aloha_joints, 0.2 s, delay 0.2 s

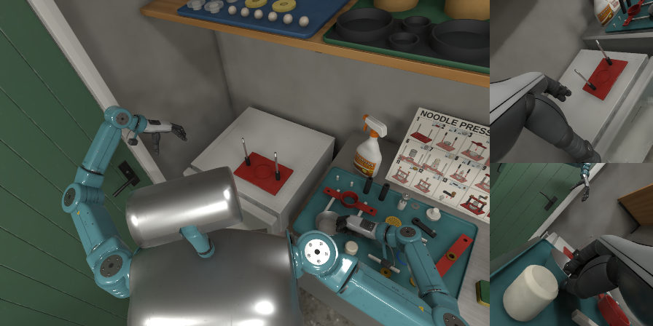R joints 116 134 -133 115 139 -55 -96, 245 -387 32, 32 38 -87, 56 66 50, 0, tips 15 41 124, 24 54 125, 6 54 126. L joints 94 42 -59 81 97 -84 -20, 552 198 271, 0 0 -100, -50 86 0, 96, tips 15 12 123, 21 -106 124, 4 -106 125. Torso joints 341. Base. Camera -199 -162 986, 65 8 -76, -5 -99 -15
[1.637, 0.725, -1.038, 1.407, 1.691, -1.461, -0.349, 1.00, 0.015, 0.012, 0.123, 0.021, -0.106, 0.124, 0.004, -0.106, 0.125, 2.019, 2.332, -2.314, 2.014, 2.425, -0.957, -1.682, 0.00, 0.015, 0.041, 0.124, 0.024, 0.054, 0.125, 0.006, 0.054, 0.126, 0.341, 0.000, 0.000, 0.000]

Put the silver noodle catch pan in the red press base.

[1.636, 0.725, -1.038, 1.408, 1.692, -1.461, -0.349, 1.00, 0.015, 0.012, 0.123, 0.021, -0.106, 0.124, 0.004, -0.106, 0.125, 1.934, 2.348, -2.130, 2.105, 2.450, -0.984, -1.564, 0.00, 0.020, 0.074, 0.107, 0.020, 0.039, 0.118, 0.005, 0.036, 0.116, 0.341, 0.000, 0.000, 0.000]
